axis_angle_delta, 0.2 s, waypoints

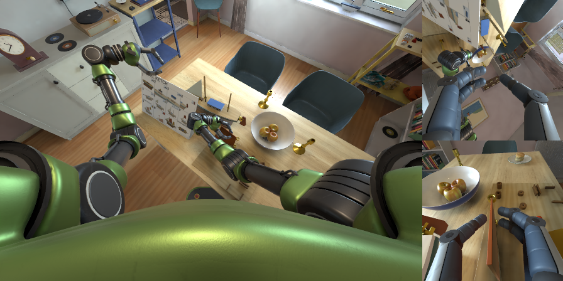R 477 -111 919, -39 -77 -50, -89 46 -1, 19, tips 0 -19 146, 12 17 146, -12 17 146. L 678 242 1228, 4 -84 -54, 77 -32 55, 24, tips 0 21 145, 12 -20 146, -12 -19 146. Base. Head 0 66. Camera 95 2 1689, 41 0 -91, 0 -100 0

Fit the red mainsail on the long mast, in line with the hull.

right position: 0.0 0.0 0.0; gripper: 1.2; thumb: 0.0 0.4 0.0; index: 0.0 -0.3 0.0; middle: 0.0 -0.4 0.0
left gripper: 2.3; thumb: 0.0 0.0 0.0; index: 0.0 0.0 0.0; middle: 0.0 0.0 0.0
base: 0.0 0.0 0.0
